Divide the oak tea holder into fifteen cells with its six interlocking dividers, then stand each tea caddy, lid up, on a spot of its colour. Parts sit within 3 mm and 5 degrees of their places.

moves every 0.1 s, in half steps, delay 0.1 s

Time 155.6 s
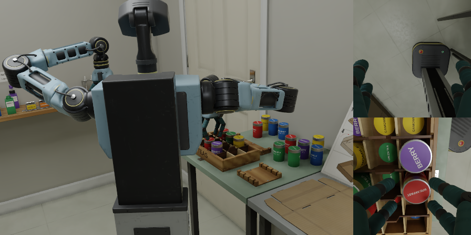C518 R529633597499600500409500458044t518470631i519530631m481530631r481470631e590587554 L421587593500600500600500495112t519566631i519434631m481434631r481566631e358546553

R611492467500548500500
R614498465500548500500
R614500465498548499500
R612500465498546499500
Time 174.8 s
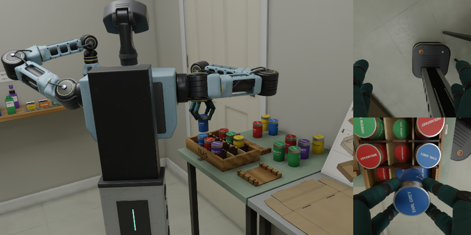C518 R519624624500600499411500454026t519478630i519521630m481521630r481478630e579577578 L402587631500600500600500496112t519566631i519434631m481434631r481566631e339546590

hold
hold
R499500497
hold
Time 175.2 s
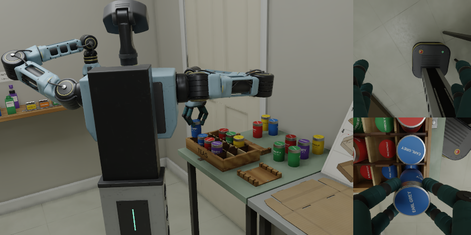C518 R512628623500600499411499454026t519478630i519521630m481521630r481478630e577579583 L402587631500600500600500496112t519566631i519434631m481434631r481566631e339546590

hold
hold
R501500496
hold
hold
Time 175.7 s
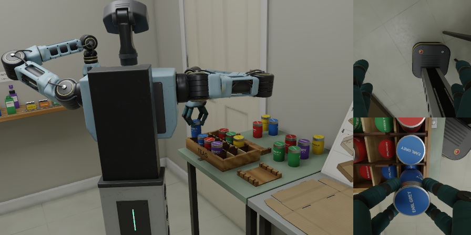C518 R512629623499600499411499454026t519478630i519521630m481521630r481478630e577579583 L402587631500600500600500496112t519566631i519434631m481434631r481566631e339546590

hold
hold
R500522500
R500544500502500501500
R501562498
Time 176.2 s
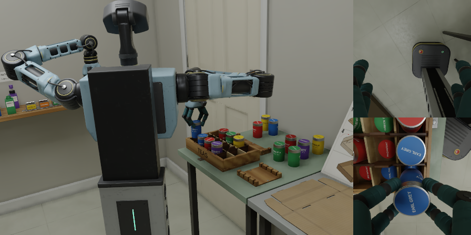C518 R512631623499600499411499454026t519478630i519521630m481521630r481478630e577579583 L402587631500600500600500496112t519566631i519434631m481434631r481566631e339546590

R501560498
R501548498
R499532497t499506498i501490497m501490497r501511496
R499516497t500502499i500496499m500497499r500504499
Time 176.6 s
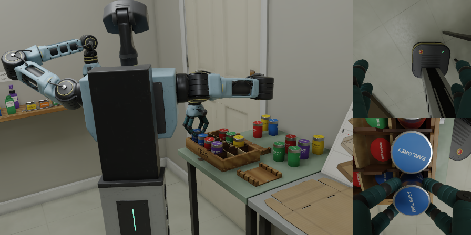C518 R513640623499600499411499454026t519478630i519521630m481521630r481478630e577582582 L402587631500600500600500496112t519566631i519434631m481434631r481566631e339546590

R499506497t500499500i500501500m500501500r500499500
R501498498t500497500i500503500m500503500r500497500
R501492498t500495500i500505500m500505500r500495500
R500482500t500493500i500507500m500507500r500494500
